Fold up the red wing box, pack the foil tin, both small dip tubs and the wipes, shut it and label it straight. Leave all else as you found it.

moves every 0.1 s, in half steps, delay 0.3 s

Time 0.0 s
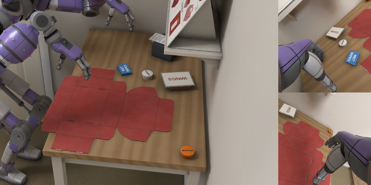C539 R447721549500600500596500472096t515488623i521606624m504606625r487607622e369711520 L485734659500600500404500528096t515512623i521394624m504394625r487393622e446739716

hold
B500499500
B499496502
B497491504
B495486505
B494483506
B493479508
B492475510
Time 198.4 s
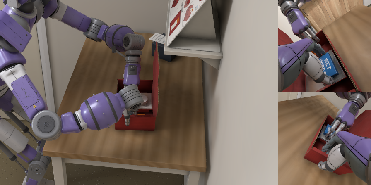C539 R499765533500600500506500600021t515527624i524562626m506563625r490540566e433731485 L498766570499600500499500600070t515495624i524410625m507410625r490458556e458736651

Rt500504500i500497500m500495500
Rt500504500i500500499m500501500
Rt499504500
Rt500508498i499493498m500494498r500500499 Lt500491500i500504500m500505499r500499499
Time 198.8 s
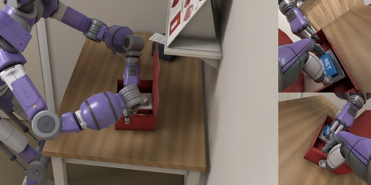C539 R499765534500600500506500600010t515532624i524556626m506558626r490540566e433731485 L498767570499600500499500600070t515495624i524410625m507410625r490458556e458736651

Rt502521491i497485495m499487494r500500497 Lt500497500i500501500m500502500r500499500
Rt504532483i495479491m498481490 Lt500501500i500499500m500499500r500501500
Rt504533483r500500497 Lt500501500i500499500m500499500r500501501
R500500500m497484492r500500497 Lt500501500i500498500m500498500
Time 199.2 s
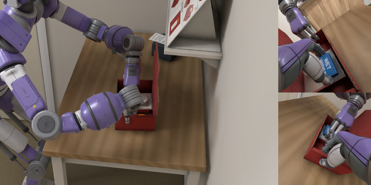C539 R499765533500600500506500600006t515535624i524555626m507557625r490540566e433731485 L498767570499600500499500600070t515495624i524410625m507410625r490457556e458736651

Ri495482492r500500497 Lt500502500i500497500m500498500
Rt504532484r500500497 Lt500506500i500495500m500495500r500500501
Rr500500497 Lt500505500i500497500m500496500r500501505
Lm500498500r500501505
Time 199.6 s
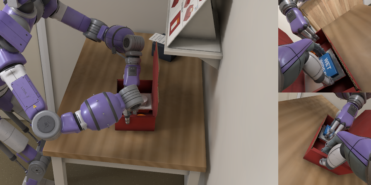C539 R499765533500600500506500600003t516536624i524553625m510555625r490541562e433731485 L498767570499600500499500600074t515497624i524408625m507408625r490458557e458736651

Rr500501498 Lr500501506
Lr500501505
L500498500
Rt504533484r500501499
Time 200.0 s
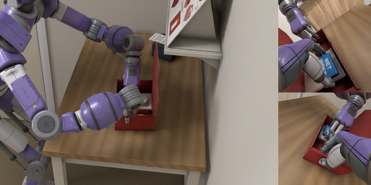C539 R499765533500600500506500600003t517535624i527552625m509554625r490541558e433731485 L498767570499600500499500600083t515503624i524404625m507404625r490459561e458736651

hold
L500496500
L500482500
L499464502
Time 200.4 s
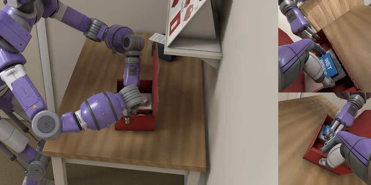C539 R499765533500600500506500600003t517535624i527552625m509554625r490542557e433731485 L498767570499600500499500600084t515503624i524404625m507404625r490460566e458736651

L500448506
R498500499 L501442515
R493500502500502500500t505533483r500501499 L499450536500502500500
R489500502500504500500 L498464555
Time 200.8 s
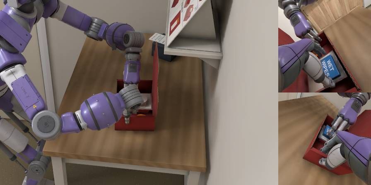C539 R499765533500600500506500600003t517535624i527552625m509554625r490542556e433731485 L498761571499600500499500600084t515503624i524404625m507404625r490460566e459735651

R488500504500504500500 L498482568
R488500504500504500500 L497496570500502500500
R486500503500506500500 L498502561
R486500503500506500500 L499500547
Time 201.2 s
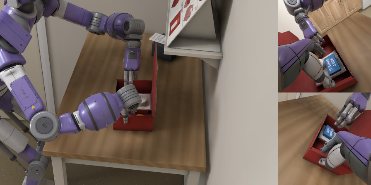C539 R497765534500600500508500600003t517535624i528552625m509554625r490543556e432732484 L498751580500600500500500600084t515503624i524404625m507404625r490460566e460730656

R486500503500504500500 L499500525
R488500504500504500500
R493500502
hold
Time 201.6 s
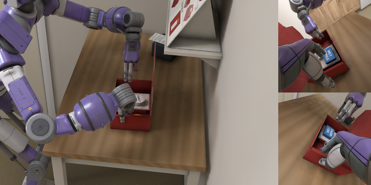C539 R494765534500600500513500599003t517535624i528552625m509554625r490543556e429733483 L497751592500600500500500600084t515503624i524404625m507404625r490460566e455730666

hold
Rt503518494i495491496m497492496 Lt500494500i500506500m500505500
Rt500501500i500499500m500499500
Rt500499500i500501500m500501500 Lt500495500i500506500m500505500
Rt500499500i501501500m501501500 Lt500495500i500506500m500505500
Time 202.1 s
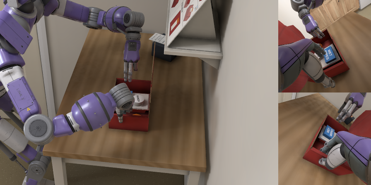C539 R493765535500600500514500599003t517535624i527553625m509554625r490543556e427733482 L497751592500600500500500600083t515502624i524405625m507404625r490460566e455729667

Rt500499499i500502499m500502499 L500500500t500495500i500506500m500505500
Rt500498499i500503499m500503499 Lt500495500i500506500m500505500
Rt499492500i501512500m501510500r500498504 Lt500495500i500506500m500505500
Rt499488500i498516500m499514500r500497506 Lt500495500i500505500m500505500
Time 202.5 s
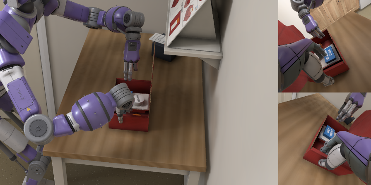C539 R493765535500600500514500599008t517532624i528555626m510556625r490543556e427733482 L497751592500600500500500600067t515495624i524414625m507411625r490460566e455729667

Rt499485500i499517500m498516500r500497507 Lt500495500i500505500m500505500
Rt499484500i498516500m498516500r500499506 Lt500496500i500505500m500505500
Rt499483500i498516500m498517500 Lt500496500i500505500m500505500
Ri497513500m498513500 Lt500496500i500505500m500505500
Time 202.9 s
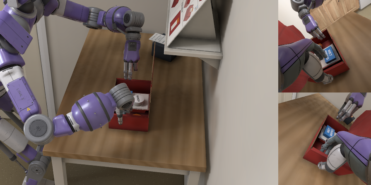C539 R493765535500600500514500599031t516523624i527569625m509568625r490541560e427733482 L497751592500600500500500600054t515489624i524421625m507418625r490460566e455729667

Rt500494500r500500501 Lt500496500i500505500m500505500
Lt500496500i500504500m500505500
Rr500500501 Lt500496500i500505500m500505500
Lt500496500i500504500m500505500
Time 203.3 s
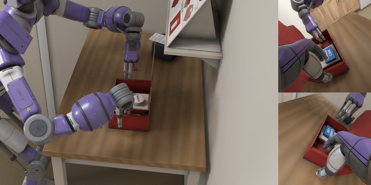C539 R493765535500600500514500599068t515505624i524588625m506588625r490540565e427733482 L497751592500600500500500600043t515484624i524427625m507424625r490460566e455729667

Lt500496500i500504500m500505500
Lt500496500i500505500m500505500
Lt500496500m500505500
Lt500495500i500505500m500505500
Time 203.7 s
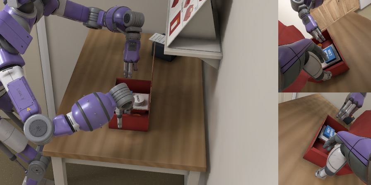C539 R493765535500600500514500599070t515504624i524589625m506589625r490540566e427733482 L497751592500600500500500600032t515479624i524433625m507431625r490460566e455729667

Lt500495500i500505500m500505500
Lt500495500i500505500m500506500
Lt500495500i500505500m500506500
Lt500495500i500505500m500506500
